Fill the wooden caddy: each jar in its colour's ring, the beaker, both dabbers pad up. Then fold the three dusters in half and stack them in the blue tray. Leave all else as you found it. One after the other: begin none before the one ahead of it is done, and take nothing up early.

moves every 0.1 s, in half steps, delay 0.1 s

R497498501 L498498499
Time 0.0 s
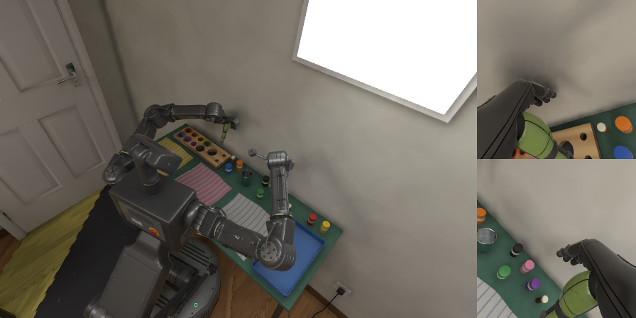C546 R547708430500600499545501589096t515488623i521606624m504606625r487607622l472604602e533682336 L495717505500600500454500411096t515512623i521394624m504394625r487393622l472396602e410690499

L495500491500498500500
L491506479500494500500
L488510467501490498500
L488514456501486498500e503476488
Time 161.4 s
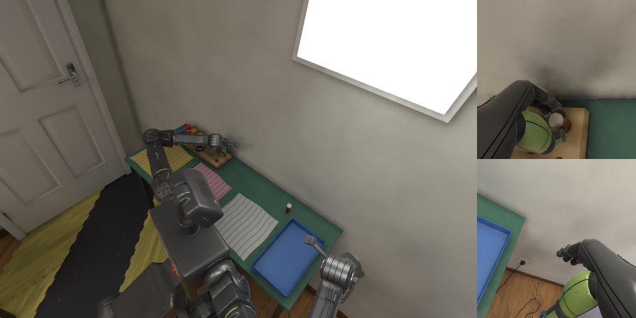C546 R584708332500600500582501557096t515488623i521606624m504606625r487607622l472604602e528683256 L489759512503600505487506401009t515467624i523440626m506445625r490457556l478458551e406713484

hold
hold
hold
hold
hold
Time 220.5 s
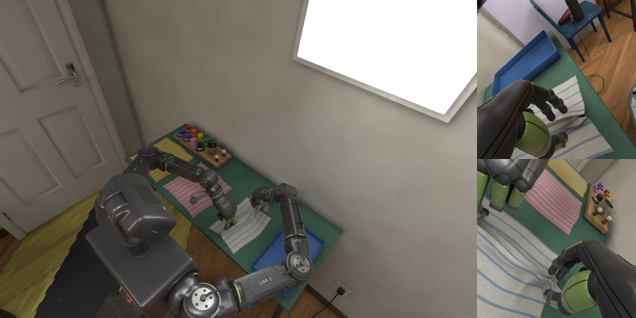C546 R533755421500600500425500566022t515528624i524565625m506565626r490540566l479539560e554708333 L494756404500600499425500566025t513473624i528433627m504434625r490458564l478460558e408710452

R513486460e515494465 L494482526t501499500i497501499r500501501l500500501
R511488468502500501500 L493486521t501499500m501501500
R507490477 L496490514t501499500i498501500r500501501
L498494506l501501501
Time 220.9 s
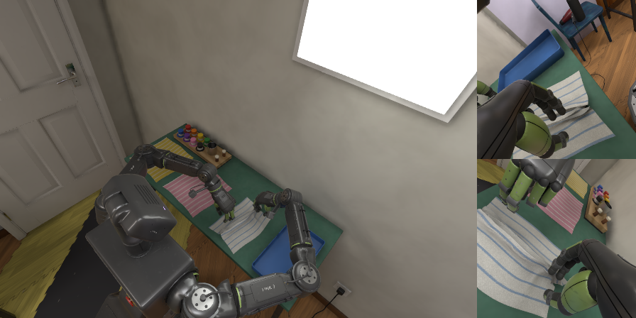C546 R536753414500600501425499566022t515528624i524565625m506565626r490540566l479539560e557707325 L493753408500600499425500566023t514472624i525435626m505434625r490459565l478460559e406709453

hold
Lt501499500i499500499m501501500
hold
hold
R499498497 Lt500505502i500493502m500497501r500500501
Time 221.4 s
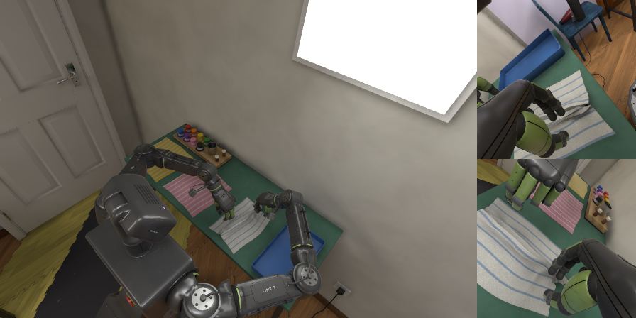C546 R536753414500600501425499566022t515528624i524565625m506565626r490540566l479539560e557707325 L493753409500600499425500566021t515471624i524435625m506435625r490460566l479461560e406709453

Lt500518503i500481503m500486503r499501515l501502506
Lt500531501i499469501m499471502r498490540l500498528
Lt501533497i497470498m498468500r496456553l496472546
Lt501524496i497479496r498432537l492438536
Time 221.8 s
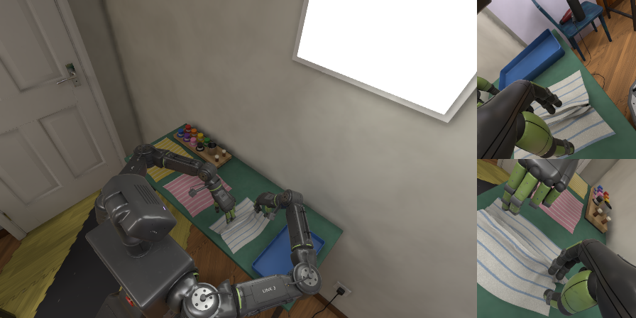C546 R536753414500600501425499566022t515528624i524565625m506565626r490540566l479539560e557707325 L493753409500600499425500566078t515500626i523405627m506409628r488449608l479459590e406709453

Li499489497m498485498r499450515l491440514
Lr501478500l497467497
Lr500491498l500488494
Ll501494497
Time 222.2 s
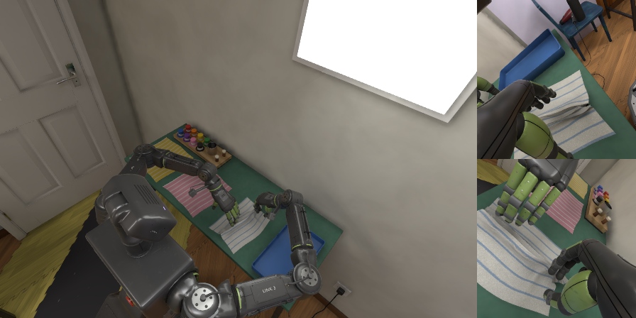C546 R536753414500600501425499566022t515528624i524565625m506565626r490540566l479539560e557707325 L493753409500600499425500566096t515512623i521394624m504394626r487398622l472400605e406709453

Lr500495499
Rt500495501i500507502m500503500r500499501
Rt500482502i500521503m500514502r500499515l501498506
Rt500469501i498529501m499523503r498512541l500502528
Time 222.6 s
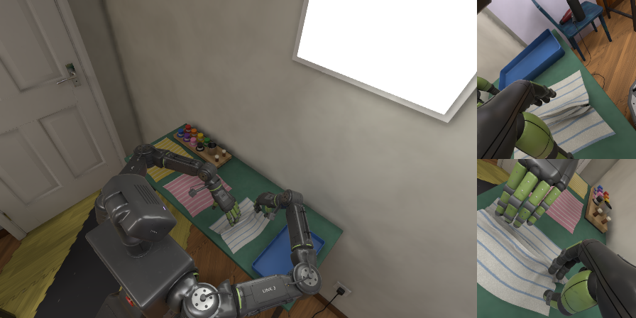C546 R536753414500600501425499566034t515522626i524573628m506570626r490539570l479538561e557707325 L493753409500600499425500566096t515512623i521394624m504394626r487393621l472396602e406709453

Rt500467498i497528498m498535500r496545553l496527547
Rt500476496i498520496m498526498r497559538l493556538
Ri499512497m499517497r499553513l493558515
Rr501527500
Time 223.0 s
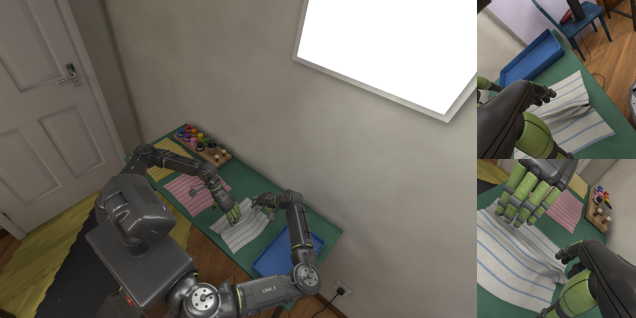C546 R536753414500600500425499566096t515489623i521604625m504604626r487595623l473587609e557707325 L493753409500600499425500566096t515512623i521394624m504394626r487393621l472396602e406709453

Rr501512498l500514495
Rl500508496
R499498497t500512502i500494502m500493500r500494499l500494503 L500498500t500488501i500507501m500507499r500508500l500505503
R506498492t500517502i500488502m500488500r500488500l500491504 L502500505502500501500t500483501i500512501m500512499r500513500l500509504
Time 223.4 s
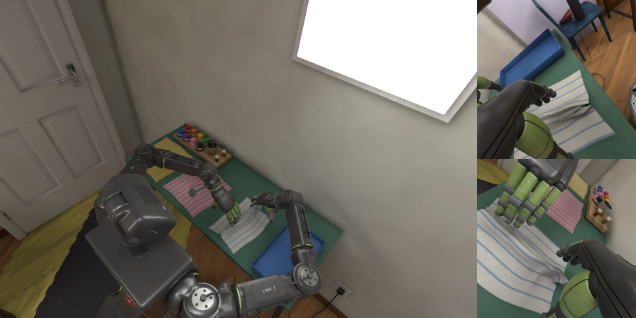C546 R536753414500600501425499566096t515490623i521605625m504605625r488604622l472601604e557707325 L493753409500600499425500566096t515510624i521396625m504395625r487395621l472397603e406709453

R513498486t500515501i500488501m500488500r500488500l500490504 L504502510i500514501m500511500r500512500
R515500480t500511500i500490500m500488500r500487500l500488502 L505502515502500501500t499488500i500512500m500513500r500512500l501507503
R512500477498500499500t500510500i500492499m500488500r500488500l500488501 L505502515504500502500t500486500i500512500m500513500r500513500l501511503
R501500477t500513500i500491500m500488500r500488500 L505502515t500486500i500512500m500512500r500512500l500520503
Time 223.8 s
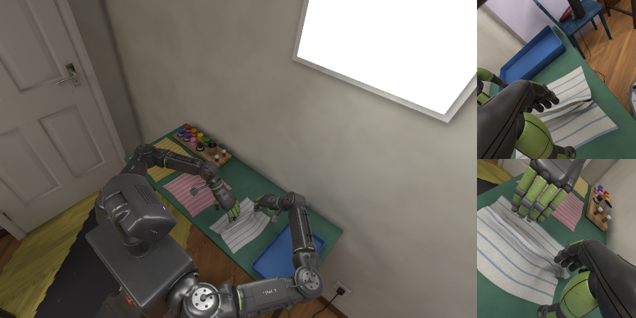C546 R539754410500600500425500566066t515508625i521590626m504588625r488587621l473582610e558707322 L494754412499600501425498566062t515491624i521413625m504413625r487412621l473408608e407708453

R490502476497500497500t500512500i500490500m500488500r500488500l500491499 L505502515503500503500t500487500i500512500m500512500r500512500l500516501
R483502478t500510500i500489500m500488500r500488500l500497500 L504504517i500512500m500512500r500512500l500511500
R480502481497500497500t500502500i500489500m500495500r500495500l500497500 L505502515504500502500t500499500i500505500m500505500r500505500
R480504481t500502500i500494500m500495500r500496500l500498500 L505502515t500499500i500504500m500505500r500505500l500502500
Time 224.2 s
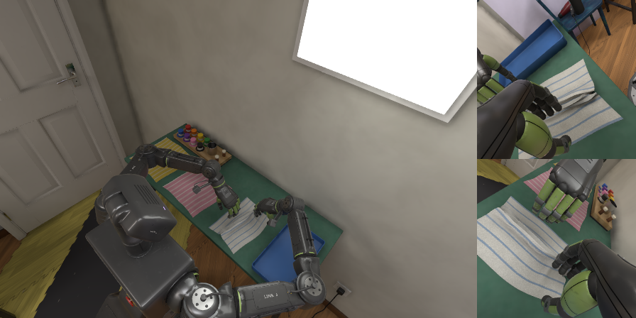C546 R536755405503600498425503566040t515520625i521575626m505574626r488574622l473575609e559707318 L495755416497600504425495566038t515479624i521427625m504426625r487426621l472426609e408708453

R480502481497500497500t500500499i500499500m499499500 L505502515501500503500t500497500i500503500m500501500r500502500
R478502480t501511498i500495499m500495499 L504504517503500503500t501484496i499509498m500504499
R480502481499500497500t500502499i500497499m500499499 L506504518t500493499i500505499m500502500
R480502481497500497500t501511498i500492499m500497499 L505506515504500502500t500503500i500498500m500501500
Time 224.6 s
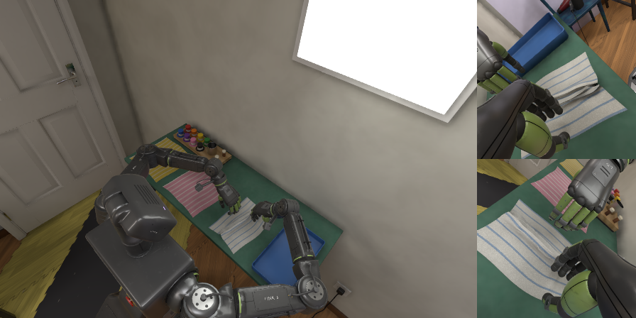C546 R532755402504600497425505566030t515526623i521571625m504571625r488572622l473573609e559707315 L496756420495600505425493566022t516469622i521434624m504429625r487428621l472427609e409708452

R478502480t500497501i500500501m500500501 L503508512t499509502
R480504481496500498500i500501501m500500501e502492494 L502512510501500503500
R482508481496500498500t499494501i500503500 L502514505t500502501
R484512487 L499516502
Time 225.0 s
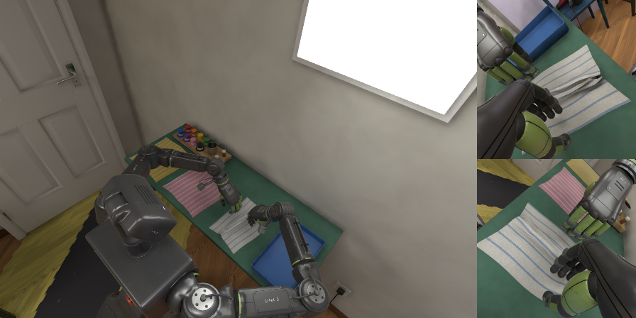C546 R528757398506600494425508566032t515524624i521570626m504571626r488572622l473573609e560706313 L497759422494600506425491566033t515477624i521429625m504429625r487428621l472427609e411709452

R487518490 L499516502
R494522493499500497500 L498516499e500500500
R497524497 L498516499
R498522499 L498514499
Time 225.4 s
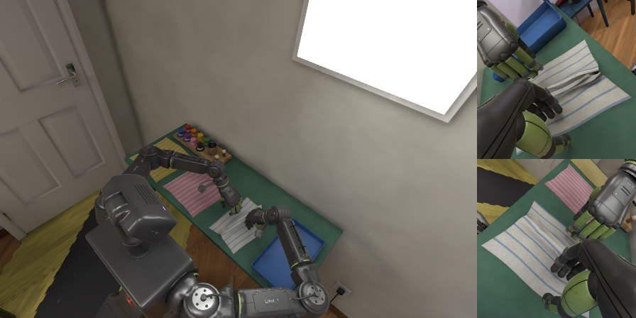C546 R527762396507600494426510566034t515523624i521571625m504571626r488572622l473573609e559708312 L497763422494600506425491566033t515477625i521429625m504429625r487428621l472427609e410710452

R500518500 L498514499
R498514499 L498510499
R498510499 L498506499
R498504499
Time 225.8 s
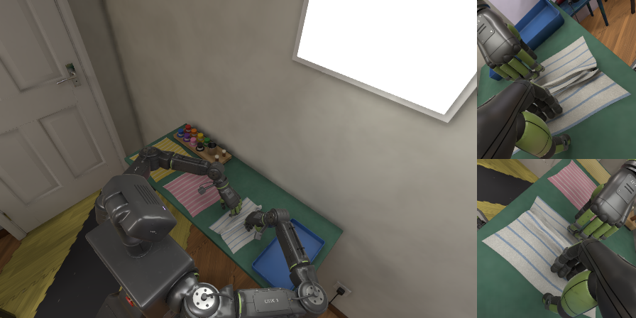C546 R527765396507600494425510566034t515523624i521571625m504571626r488572622l473573609e559710312 L497766422494600506425491566033t515477625i521429625m504429625r487428621l472427609e410711452

hold
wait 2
L499500497
R498500499
R498502499 L498502499
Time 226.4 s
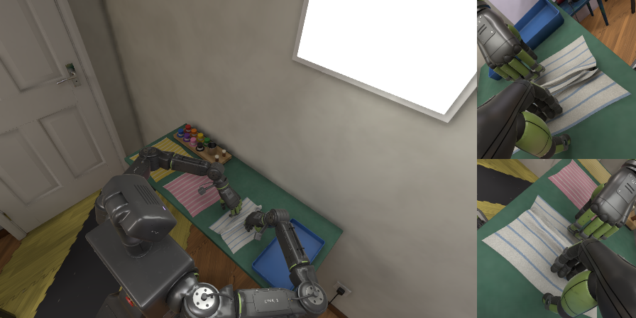C546 R527766396507600494426509566034t515523624i521571625m504571626r488572622l473573609e559710312 L497766422494600506425491566033t515477625i521429625m504429625r487428621l472427609e410712452

hold
R501500498 L498502499
R501500498
R498500499 L498500499
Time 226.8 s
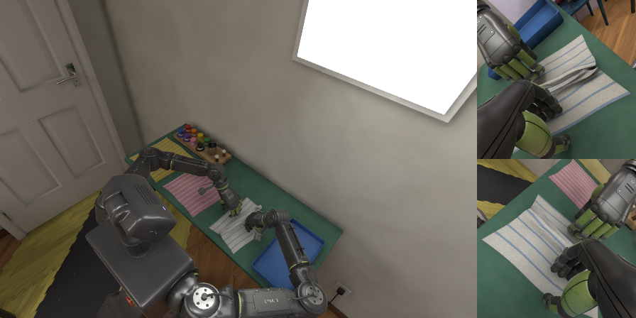C546 R527767396507600494426509566034t515523624i521571625m504571626r488572622l473573609e559710312 L497767422494600506425491566033t515477625i521429625m504429625r487428621l472427609e410712452

R498500499 L497500501
R502502496 L494502504
R505502493 L491502505
R506500492 L491500507
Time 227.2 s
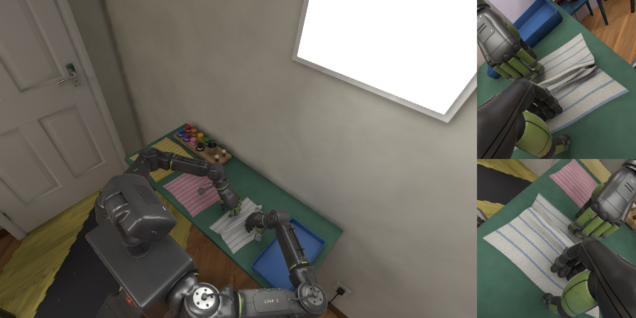C546 R527767396507600494426509566034t515523624i521571625m504571626r488572622l473573609e559711311 L496767423494600506425492566033t515477625i521429625m504429625r487428621l472427609e409712452

R505500493 L491500507
R505500493 L489502506
R505500493 L489502506
R505500493 L488502508i500503500
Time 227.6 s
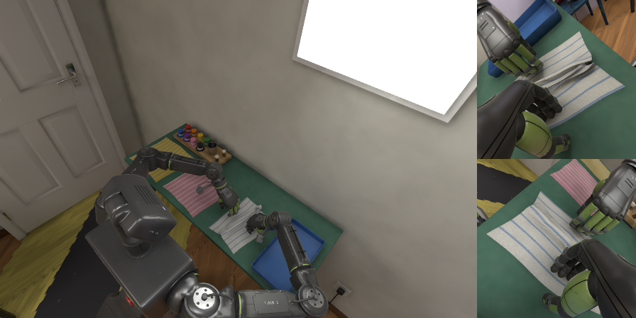C546 R529767394507600494426509566034t515523624i521571625m504571626r488572622l473573609e559711310 L495767425494600506425492566034t515477625i521426625m504429625r487428621l472427609e407712452

R505502493 L488502508
R506502492 L488502508i500505500
R508500492m500498499 L488502508
R508500492 L488502508i500505500
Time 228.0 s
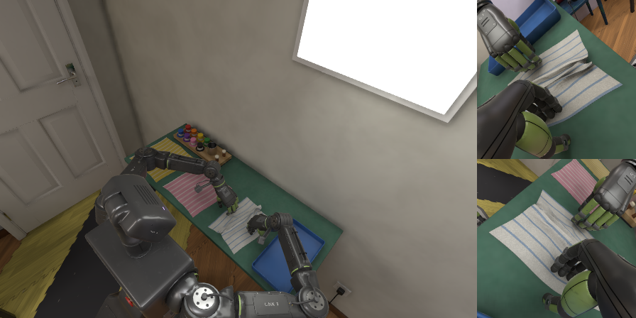C546 R530767393507600494425509566034t515523624i521571625m504572626r488572622l473573609e559711309 L493767426494600505425492566034t515477625i521427626m504429625r487428621l472427609e405712452

R508500492 L488502508i500505500
R506500492 L488502508502500501500i499505499
R505500493i500498500 L486502507i499506499
R505500493i500497500 L488502508
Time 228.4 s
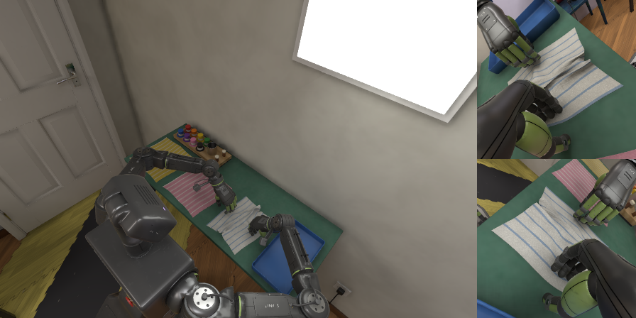C546 R532767392507600494426509566035t515523624i521573625m504571625r488572622l473573609e559711307 L491767428494600506425492566033t515477625i521429626m504429625r487428621l472427609e403712452

R505500493i500496500 L491500507i500504499
Rm500500501
Ri500495500 L496500500
Li501500500
